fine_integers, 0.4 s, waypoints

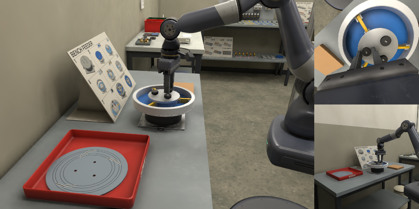R 558 141 116, 0 1 -100, -4 100 1, 31. Camera 216 1001 479, 37 -83 -42, -91 -42 1
55757,14093,11646,599,-31389,-161,3118

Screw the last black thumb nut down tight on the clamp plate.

55733,14108,11705,-1306,-31369,-140,18
